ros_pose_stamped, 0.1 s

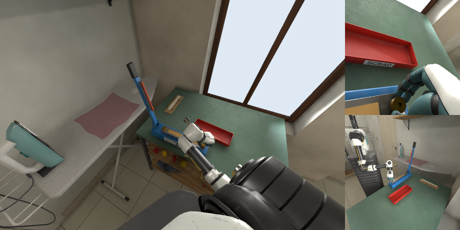R 310 -432 96, 0 0 -100, -16 -99 0, 21, tips 15 28 124, 24 64 125, 6 63 124, -10 40 63, -21 39 57. Base. Head -33 46. Camera 58 -47 792, 58 -37 -72, -54 -84 0
pose: {position: {x: 0.3096, y: -0.4315, z: 0.0958}, orientation: {x: -0.997, y: 0.080, z: -0.001, w: 0.001}}
gripper: {position: 0.0205}
thumb: {thumb_x: 0.0148, thumb_y: 0.0277, thumb_z: 0.1239}
index: {index_x: 0.0238, index_y: 0.0635, index_z: 0.1254}
middle: {middle_x: 0.0058, middle_y: 0.0629, middle_z: 0.1244}
ring: {ring_x: -0.0100, ring_y: 0.0401, ring_z: 0.0631}
little: {little_x: -0.0210, little_y: 0.0391, little_z: 0.0568}
base: {forward: 0.0000, left: 0.0000, turn_left: 0.000}
head: {pan: -0.569, tilt: 0.808}

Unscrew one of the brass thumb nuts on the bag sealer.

pose: {position: {x: 0.3101, y: -0.4318, z: 0.0964}, orientation: {x: -0.995, y: -0.102, z: -0.001, w: 0.002}}
gripper: {position: 0.0057}
thumb: {thumb_x: 0.0157, thumb_y: 0.0382, thumb_z: 0.1219}
index: {index_x: 0.0230, index_y: 0.0582, index_z: 0.1239}
middle: {middle_x: 0.0058, middle_y: 0.0590, middle_z: 0.1229}
ring: {ring_x: -0.0100, ring_y: 0.0401, ring_z: 0.0607}
little: {little_x: -0.0207, little_y: 0.0397, little_z: 0.0547}
